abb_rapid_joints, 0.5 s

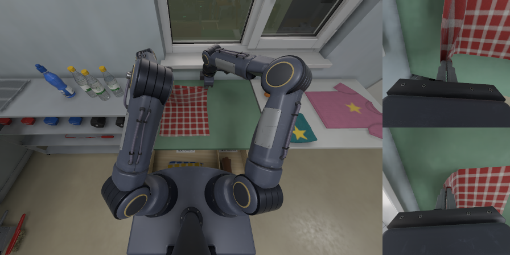R joints -7 49 17 69 -42 62 -55, 625 -89 946, 24 0 -97, -97 0 -24, 2. L joints -37 59 -63 74 38 56 68, 626 191 932, 25 -1 -97, -97 0 -25, 2. Torso joints 484. Base. Head 0 60. Camera 40 0 1481, 49 0 -87, 0 -100 0
T_ROB_R: MoveAbsJ [-6.9,49.4,17.4,68.9,-41.8,61.8,-54.8], vmax, fine, tool0;
T_ROB_R: g_MoveTo 2.5;
T_ROB_L: MoveAbsJ [-36.9,58.7,-63.1,73.6,38.0,56.1,68.3], vmax, fine, tool0;
T_ROB_L: g_MoveTo 2.5;
Set_torso [484.2];
Set_base [0.0,0.0,0.0];
Set_head [0.0,60.2];

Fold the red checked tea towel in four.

T_ROB_R: MoveAbsJ [-6.5,47.2,17.3,73.9,-41.6,60.3,-53.2], vmax, fine, tool0;
T_ROB_R: g_MoveTo 1.9;
T_ROB_L: MoveAbsJ [-40.3,57.3,-64.8,80.1,39.2,53.4,66.0], vmax, fine, tool0;
T_ROB_L: g_MoveTo 2.2;
Set_base [-0.2,0.0,0.0];
